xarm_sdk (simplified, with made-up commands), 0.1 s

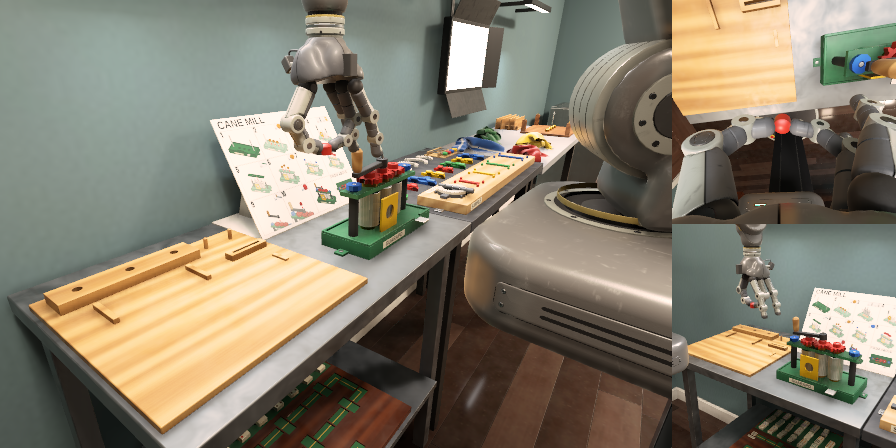R 483 -1 247, 0 0 -100, -12 -99 0, 16, tips 0 -23 157, 30 94 176, 0 16 159, -30 94 176. Base. Camera 25 496 384, 61 -70 -37, -75 -66 0
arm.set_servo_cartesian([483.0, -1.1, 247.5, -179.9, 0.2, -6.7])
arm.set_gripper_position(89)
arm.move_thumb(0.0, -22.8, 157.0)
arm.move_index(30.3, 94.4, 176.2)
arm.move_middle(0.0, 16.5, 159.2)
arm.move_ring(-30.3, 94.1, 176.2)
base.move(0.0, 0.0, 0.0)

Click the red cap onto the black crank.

arm.set_servo_cartesian([494.8, -50.6, 262.4, -179.9, 0.2, -6.2])
arm.set_gripper_position(5)
arm.move_thumb(0.0, -14.5, 153.2)
arm.move_index(30.3, 94.3, 176.8)
arm.move_middle(0.0, 3.4, 152.9)
arm.move_ring(-30.3, 94.2, 176.1)
base.move(0.1, 0.0, 0.0)
